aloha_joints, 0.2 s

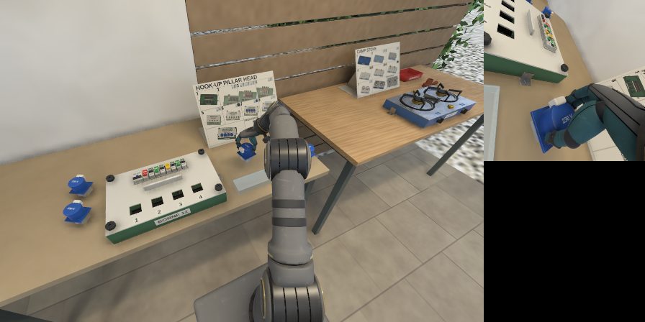R joints 24 45 -8 65 46 65 -90, 579 -165 112, 0 0 -100, 74 67 0, 44, tips 13 11 105, 19 67 105, 4 67 105. Torso joints 510. Base. Camera 14 123 665, 64 -30 -70, -43 -90 0
[0.421, 0.788, -0.135, 1.130, 0.796, 1.135, -1.564, 0.54, 0.013, 0.011, 0.105, 0.019, 0.067, 0.105, 0.004, 0.067, 0.105, 0.510, 0.000, 0.000, 0.000]

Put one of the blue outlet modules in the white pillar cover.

[0.222, 0.471, -0.212, 1.502, 0.759, 0.826, -1.203, 0.36, 0.016, 0.045, 0.094, 0.017, 0.043, 0.100, 0.004, 0.054, 0.102, 0.510, 0.000, 0.000, 0.000]
